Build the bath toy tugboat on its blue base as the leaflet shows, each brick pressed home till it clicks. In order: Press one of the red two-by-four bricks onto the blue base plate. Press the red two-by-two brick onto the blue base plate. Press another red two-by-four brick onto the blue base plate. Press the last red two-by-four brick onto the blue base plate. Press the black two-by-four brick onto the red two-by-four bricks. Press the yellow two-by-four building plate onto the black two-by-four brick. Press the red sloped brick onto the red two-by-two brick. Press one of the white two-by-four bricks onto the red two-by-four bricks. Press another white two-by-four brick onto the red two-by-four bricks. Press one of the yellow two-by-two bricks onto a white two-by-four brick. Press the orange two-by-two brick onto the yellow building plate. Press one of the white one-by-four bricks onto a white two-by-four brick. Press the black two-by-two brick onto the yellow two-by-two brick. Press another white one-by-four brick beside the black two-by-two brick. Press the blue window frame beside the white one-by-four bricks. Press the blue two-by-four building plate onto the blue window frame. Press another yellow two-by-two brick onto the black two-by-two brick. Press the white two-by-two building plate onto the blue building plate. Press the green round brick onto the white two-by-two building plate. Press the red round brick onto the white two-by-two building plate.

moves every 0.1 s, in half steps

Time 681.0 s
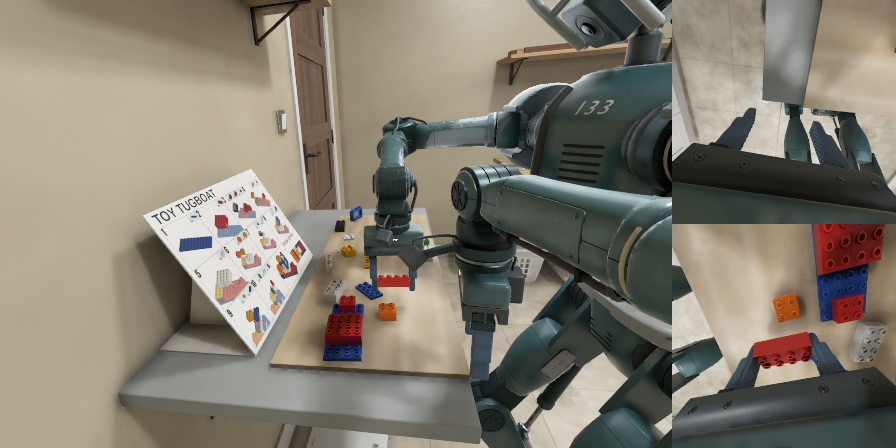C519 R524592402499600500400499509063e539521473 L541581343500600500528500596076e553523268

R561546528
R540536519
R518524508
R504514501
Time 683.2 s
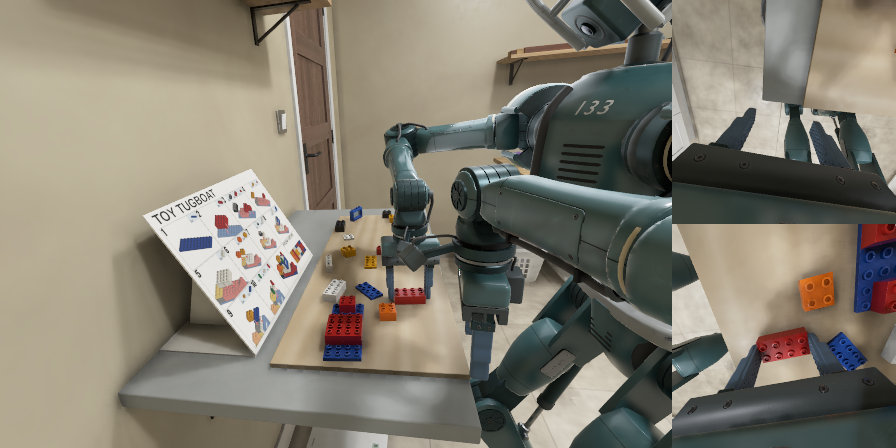C519 R531598404500600500400500507063e540525477 L541581343500600500528500596076e553523268

hold
hold
R495480497
R482460492
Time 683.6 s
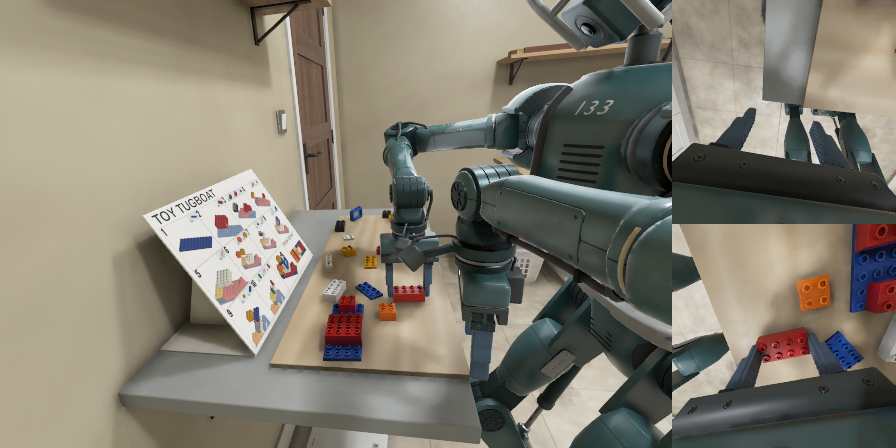C519 R530595404500600500400500507062e540524477 L541581343500600500528500596076e553523268

R447450476500502500500
R411452458
R388470447500502500500
R382492447
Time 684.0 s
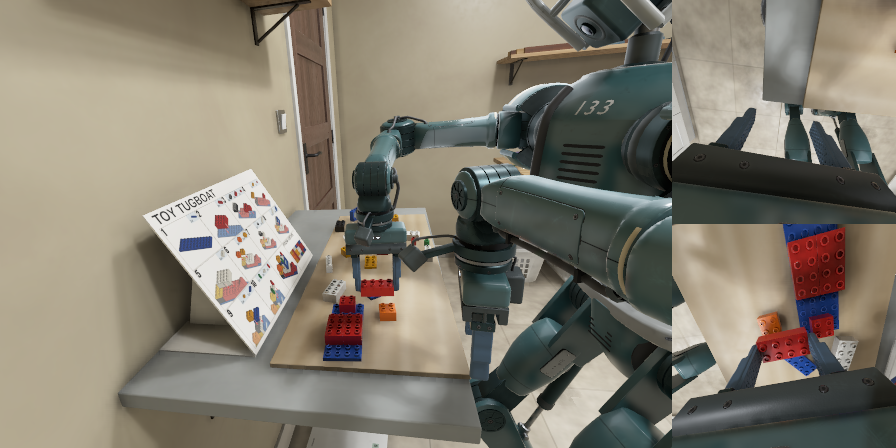C519 R510587394501600500400501508062e536521467 L541581343500600500528500596076e553523268

R401504456
R431508470500502502500
R465510484
R489508497
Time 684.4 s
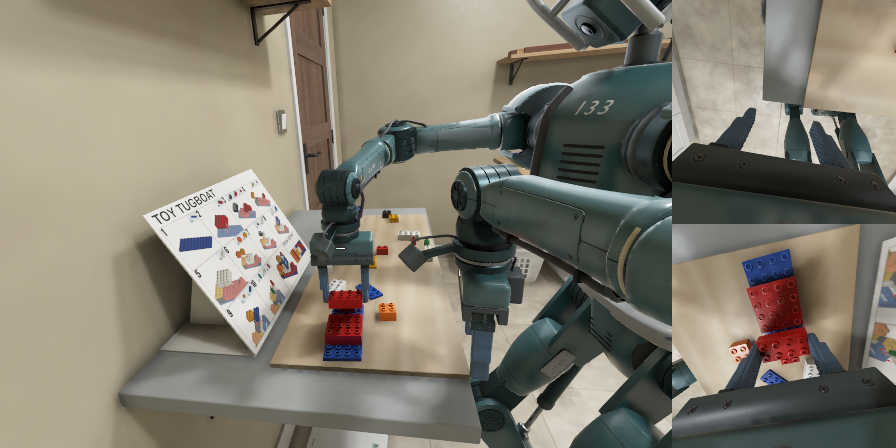C519 R498588389500600500400500509062e533522454 L541581343500600500528500596076e553523268

R499506502
hold
hold
hold
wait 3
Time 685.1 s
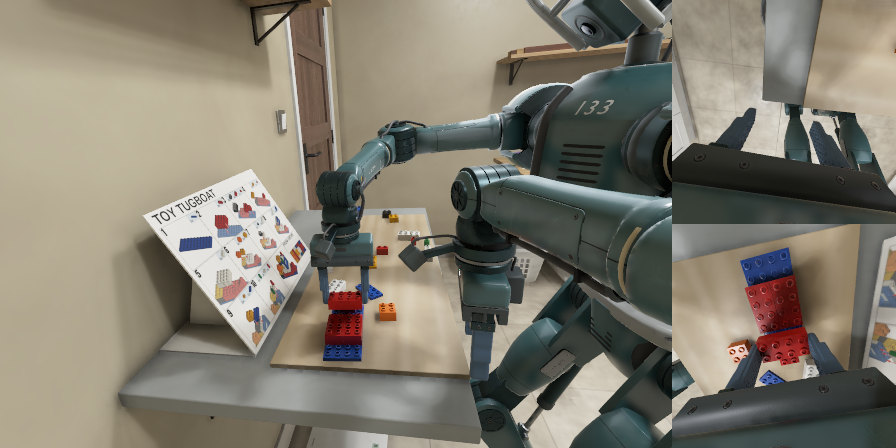C519 R498589389500600500400500509062e533523455 L541581343500600500528500596076e553523268

R500502502506500499500
R501506504514500499500
R500508502518500498500
R500508498516500498500
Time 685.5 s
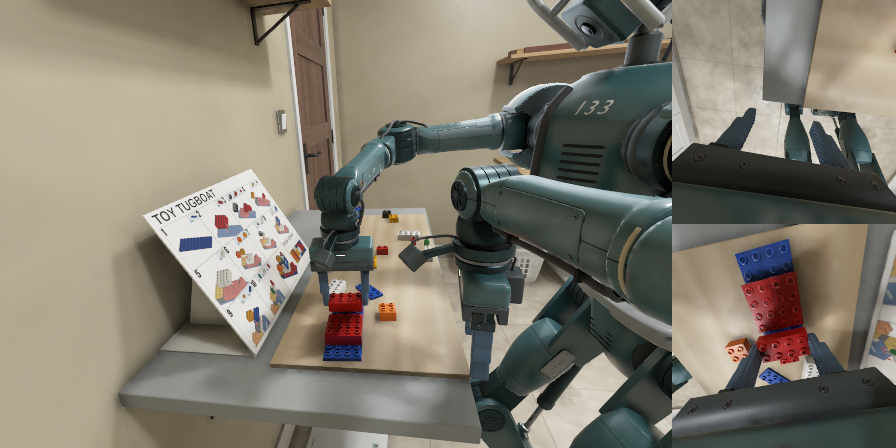C519 R498590389501599510400501509062e533522450 L541581343500600500528500596076e553523268

R500508500510502500500
R500508500
R500506498
R499502496
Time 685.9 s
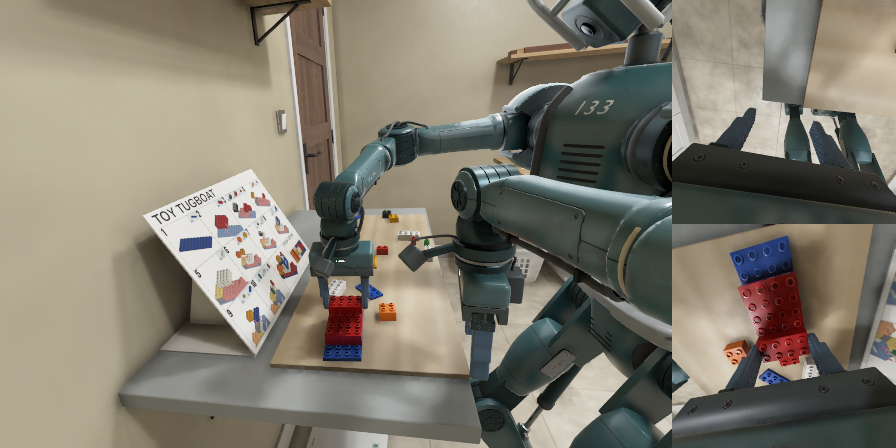C519 R498592389501599513400500510062e532523447 L541581343500600500528500596076e553523268

R500502498492498500500
R500504500486500501500
R500506502482500502500
R500508502482500502500
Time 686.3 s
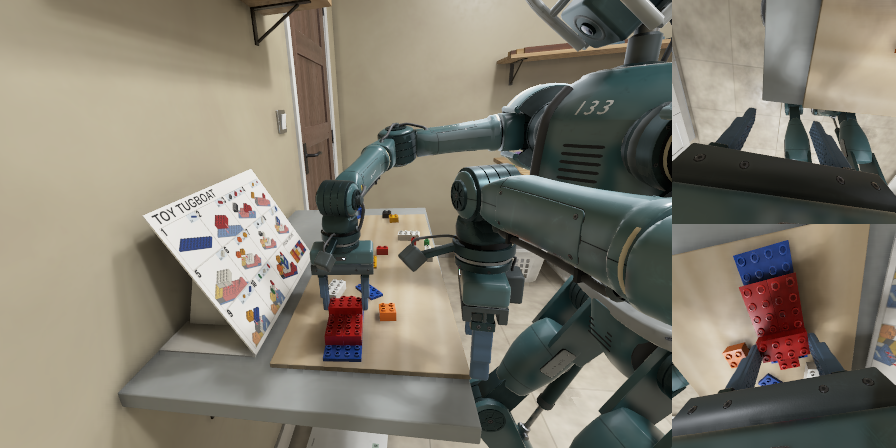C519 R498592389500600503400500509062e533524452 L541581343500600500528500596076e553523268

R500508502
R500508500496500499500
hold
hold
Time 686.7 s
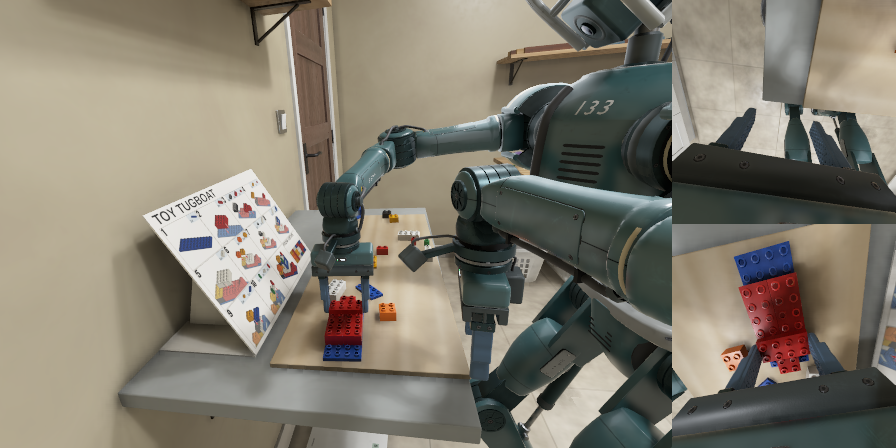C519 R498594389500600499400501510062e533526455 L541581343500600500528500596076e553523268

hold
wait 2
R500504500
R500506500
R500508500
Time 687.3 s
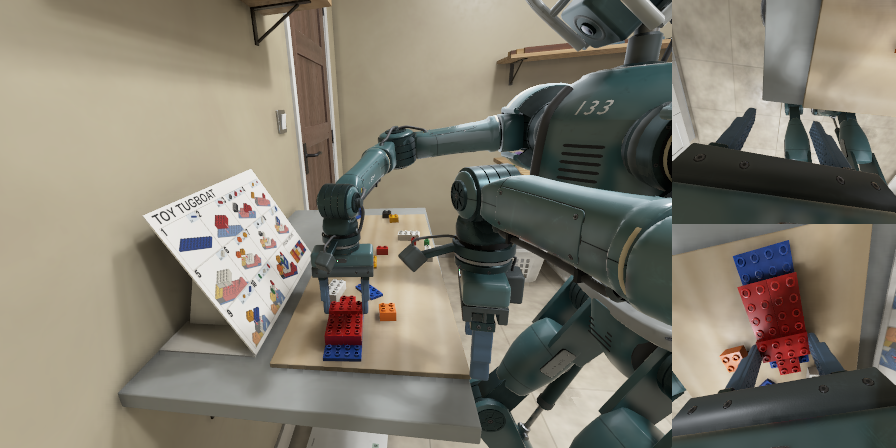C519 R498595389500600499400500510062e533526455 L541581343500600500528500596076e553523268

R500508500
R502514501
R504520501
R505528503501502498500
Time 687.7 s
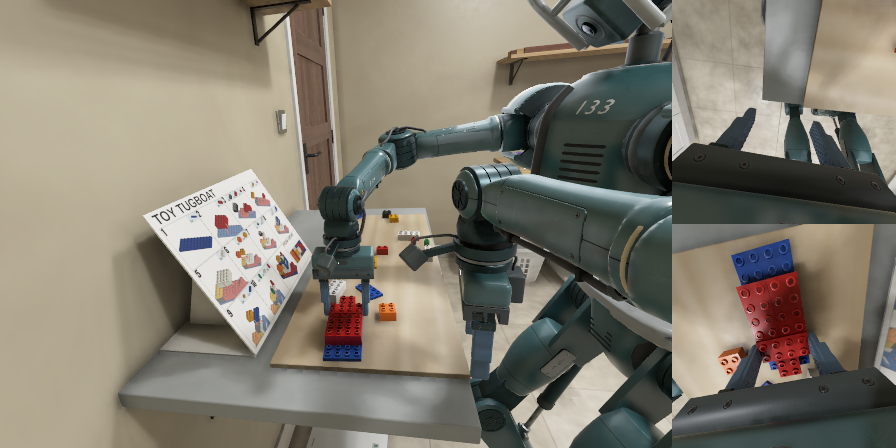C519 R498596389499600499400500510062e534526455 L541580343500600500528500596076e553523268

R507534504
R507534504
R505528505
R502514501501500498500
R502502500500500498500
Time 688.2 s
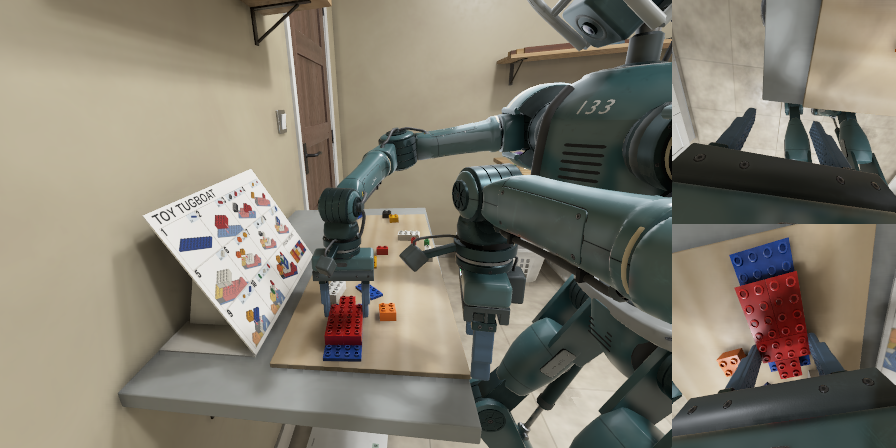C519 R498596389500600499400500510062e534527455 L541581343500600500528500596076e553523268

R500498500
hold
R500498500500500500500
hold
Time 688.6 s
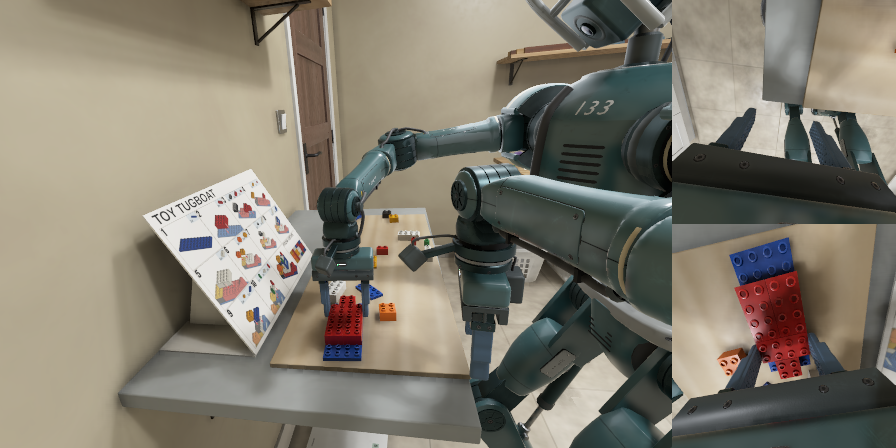C519 R498596389500600499400501510062e534527455 L541581343500600500528500596076e553523268

R500500500500500500510
R500500500500500500509
hold
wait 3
R500492500
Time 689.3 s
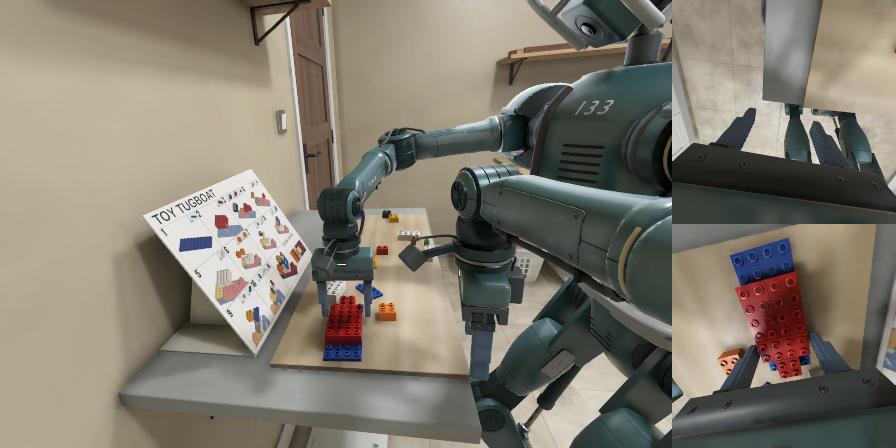C519 R498596389500600499400501510071e534527455 L541581343500600500528500596076e553523268

R500480502
R501468512500504500500
R498458527500510500504
R498454552500518500500
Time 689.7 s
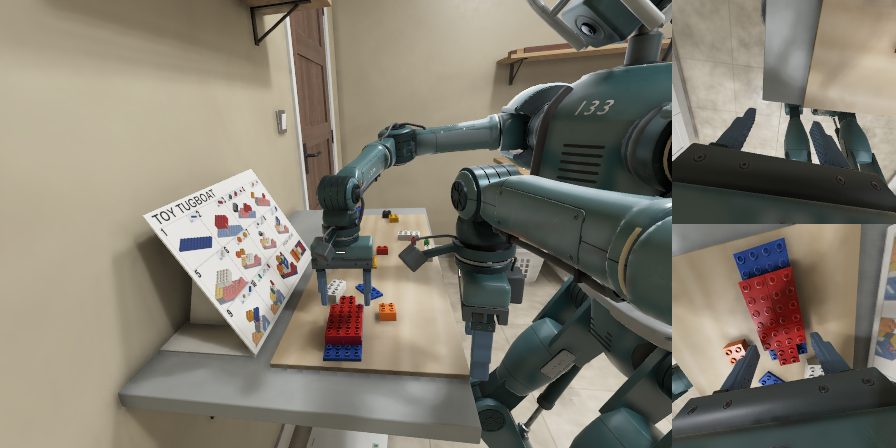C519 R498590392500600499401500513074e534523458 L541581343500600500528500596076e553523268

R499456579500526500500
R498466608500536500500e526474590
R498480628500542498500e541480601
R497492641500546498500
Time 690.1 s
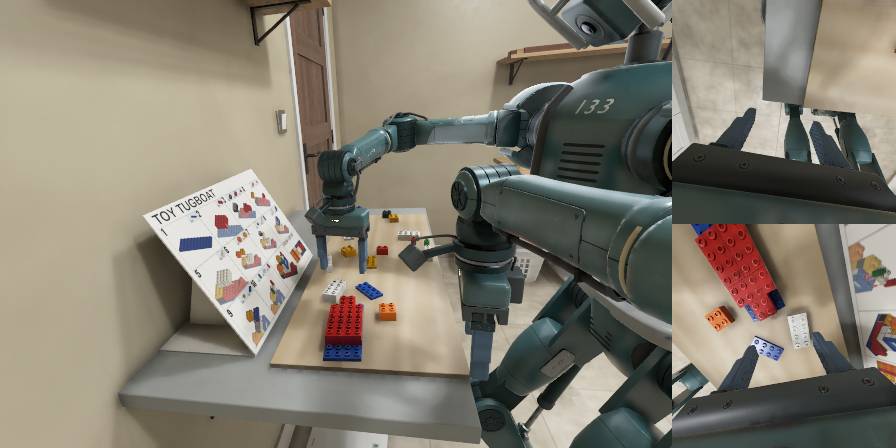C519 R497582414500600499407500537075e540518476 L540581343500600500528500596076e553522268

R496498645502548500500
R496500643502548500500
R498500643500548500500
R498500643500548500500
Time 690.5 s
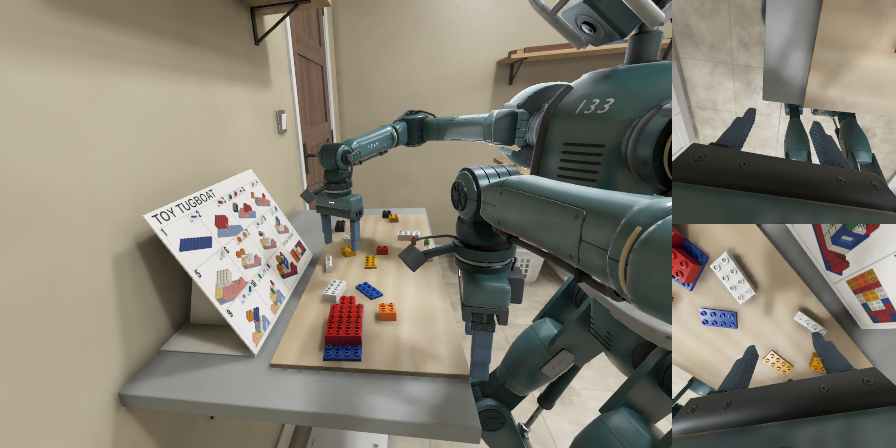C519 R497582445500600499427501568075e553518495 L541581343500600500528500596076e553522268

R496502645502548500500
R496506643501548498500
R496510643500548500500e546500538
R496514643500548500500e540500529
